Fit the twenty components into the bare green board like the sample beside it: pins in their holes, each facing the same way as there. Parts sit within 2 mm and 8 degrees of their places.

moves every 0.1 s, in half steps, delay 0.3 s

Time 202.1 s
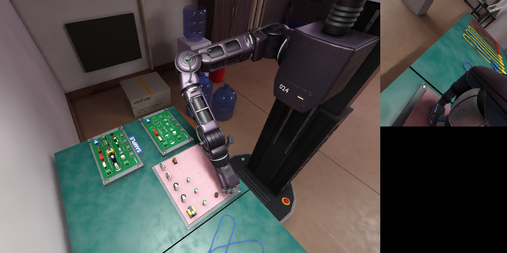C547 R536656325500600500555500416004t513527605i513551606m506536562r492534555l482533550e500579397

R500466502i502489496m500500497l501500498
R492456518m500500497r500500498l501500498e490466522
R479458538r500500498e485460546
R461468563i501490497m500500497r500500498l500500498
R448482581
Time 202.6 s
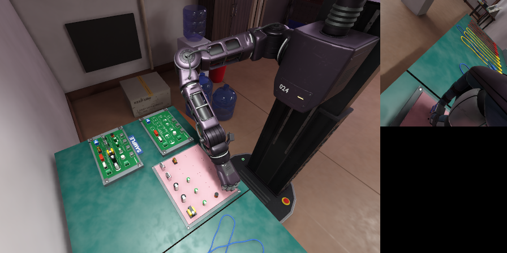C547 R535650326500600500555500416003t513528604i514550605m505537559r492534552l483533547e499575399

R442492593m500500497r500500498l500500498
R442498595
R440500597e512504606
R442500595m500501498r500501498l500501499e518500598
R442500595e524504592
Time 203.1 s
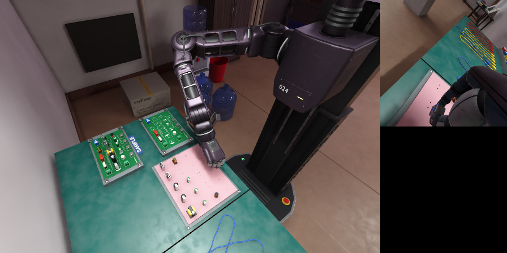C547 R522646347500600499554500416003t513528604i513550605m506537555r492534550l482533545e497571423

R440500595e528500589
R440500595
R438500595
R440500595
R440500595
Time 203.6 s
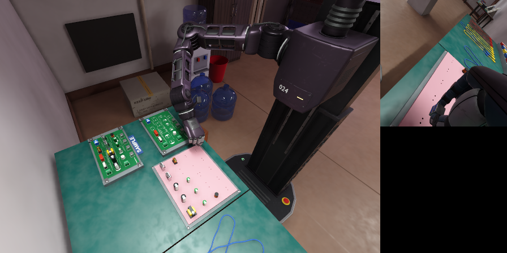C547 R506646372500600499554499416004t513528604i513550605m506538553r492534548l482534544e504572447

R440500597
R440500597
R438500595e516496522
R440502591e508494512
R446508581
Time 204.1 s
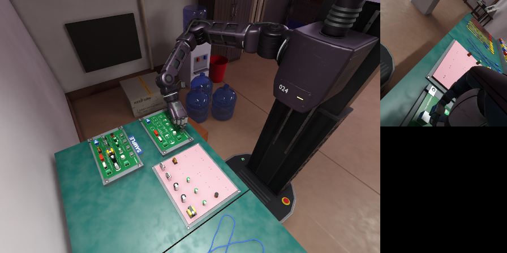C547 R490646397501600500555499416004t513528604i513550605m506538553r492534548l482534544e511572461

R457516567
R473524543
R490528520
R498518504
hold
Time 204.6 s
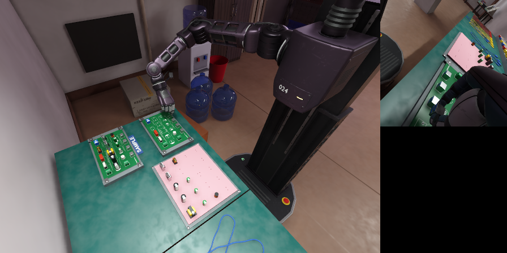C547 R477649417501600499555499416004t513528604i513550605m506538553r492534548l482534544e512573462

R502500498
hold
hold
R500502500498500498500
R498504500498500496500
R500506500
